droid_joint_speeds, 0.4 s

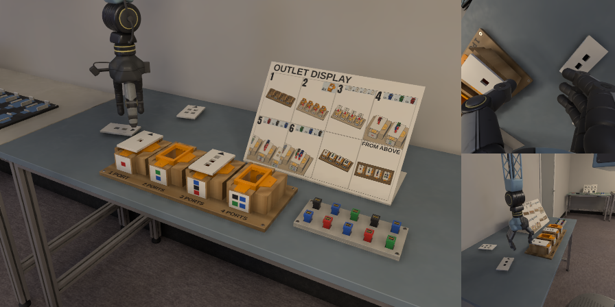R joints -30 67 -5 110 35 6 -66, 542 216 110, -2 -4 -100, 52 85 -5, 85, tips 0 -55 176, 30 54 178, 0 53 178, -30 54 178. Torso joints 852. Camera -119 -792 577, 66 60 -46, 68 -74 1

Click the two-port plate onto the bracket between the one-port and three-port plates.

[-0.47, 0.24, -0.26, -0.44, 0.69, 0.33, 0.71, 0.43, 0.000, 0.000, 0.000, 0.000, 0.000, 0.000, 0.000, 0.000, 0.000, 0.000, 0.000, 0.000, 0.002]
